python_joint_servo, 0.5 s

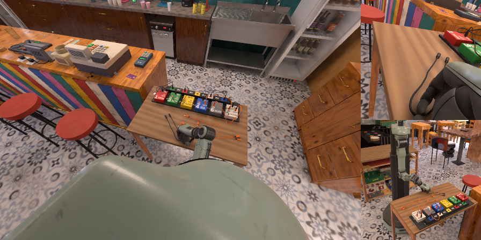R joints -19 -5 120 37 -97 -34, 363 250 4, -25 10 -96, 37 93 0, 0, tips 23 41 135, 24 67 137, 8 53 81, -13 50 73. Torso joints 625. Base. Head 38 57. Camera 86 43 772, 44 34 -83, 61 -79 0
arm.servo_j([-0.331, -0.082, 2.090, 0.642, -1.690, -0.590])
arm.gripper.move(0.000)
arm.move_thumb(0.023, 0.041, 0.135)
arm.move_index(0.024, 0.067, 0.137)
arm.move_middle(0.008, 0.053, 0.081)
arm.move_ring(-0.013, 0.050, 0.073)
torso.move(0.625)
base.move(0.000, 0.000, 0.000)
head.move(0.655, 0.988)

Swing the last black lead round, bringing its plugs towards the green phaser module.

arm.servo_j([-0.331, -0.074, 2.121, 0.643, -1.720, -0.566])
arm.gripper.move(0.070)
arm.move_thumb(0.019, -0.005, 0.148)
arm.move_index(0.019, 0.116, 0.149)
arm.move_middle(0.008, 0.052, 0.090)
arm.move_ring(-0.013, 0.048, 0.080)
head.move(0.653, 0.988)
